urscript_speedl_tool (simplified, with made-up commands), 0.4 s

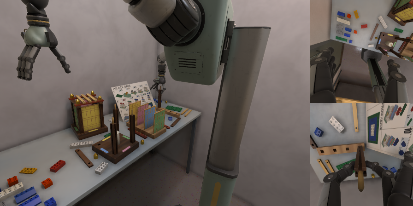R 65 414 1439, -3 100 3, -76 -4 64, 16, tips 0 -20 144, 23 99 132, 0 14 145, -23 96 135. L -378 107 572, -1 100 1, 46 0 89, 126, tips 0 76 145, 23 -74 147, 0 -74 147, -23 -74 147. Base. Camera 604, 1 34 94, 100 -4 0

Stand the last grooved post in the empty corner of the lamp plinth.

right: speedl(in_tool([0.000, 0.004, -0.054, 0.00, 0.00, 0.00]), a=5)
right: rq_move(255)
right: set_thumb([0.000, 0.013, -0.008])
right: set_index([0.000, -0.020, 0.014])
right: set_middle([0.000, -0.014, -0.013])
right: set_ring([0.000, -0.018, 0.014])
left: speedl(in_tool([0.000, 0.000, 0.000, 0.00, 0.00, 0.00]), a=5)
left: rq_move(0)
left: set_thumb([0.000, 0.000, 0.000])
left: set_index([0.000, 0.000, 0.000])
left: set_middle([0.000, 0.000, 0.000])
left: set_ring([0.000, 0.000, 0.000])
set_base([0.000, 0.000, 0.000])
